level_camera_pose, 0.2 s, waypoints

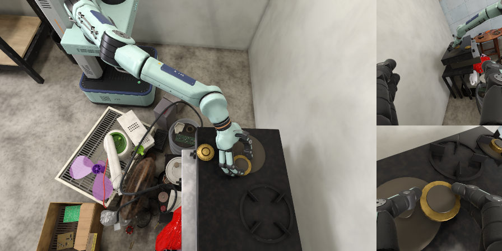R 242 717 165, 50 64 -58, -68 -12 -72, 62, tips 0 -44 177, 15 31 176, -15 50 179. L 78 470 1046, 34 7 -94, -88 38 -29, 152, tips 0 92 177, 15 -91 178, -15 -91 178. Camera 1481, 4 91 41, 100 -5 0
R560679291550564442432488428062t500500500i500500500m500500500 L520618512534507406412538471152t500500500i500500500m500500500

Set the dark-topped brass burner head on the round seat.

R566680301552565445435488425046t500516497i500498500m500478497
